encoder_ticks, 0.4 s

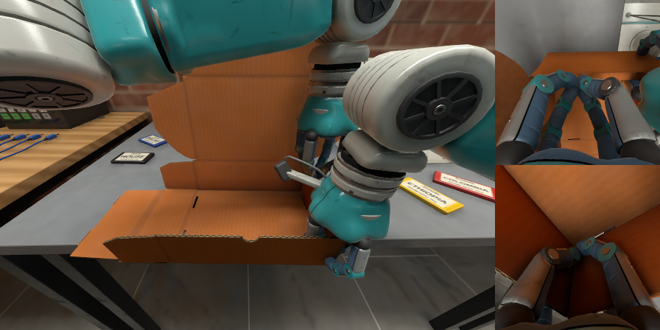R joints 40 31 -56 123 53 -106 164, 303 -115 804, -2 4 -100, 14 -99 -4, 3, tips 0 1 120, 7 0 123, 0 18 119, -16 0 120. L joints 75 -3 -59 68 63 -96 122, 405 -119 879, 0 -6 -100, -72 -69 4, 1, tips 0 7 124, 10 0 123, 0 -8 124, -9 0 124. Torso joints 432. Base. Head 0 33. Camera 166 0 1045, 84 0 -54, 0 -100 0
2504,2402,1406,3445,2656,847,3914,3,0,1,120,7,0,123,0,18,119,-16,0,120,2902,2009,1379,2817,2770,957,3439,1,0,7,124,10,0,123,0,-8,124,-9,0,124,432,0,0,2048,2049,2422

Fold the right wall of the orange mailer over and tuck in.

2503,2403,1406,3442,2655,851,3911,0,2,25,98,-34,0,81,6,-8,103,-1,-1,111,2887,2002,1367,2800,2758,977,3428,0,0,2,121,2,0,121,0,1,121,-1,0,121,432,0,0,2048,2047,2422
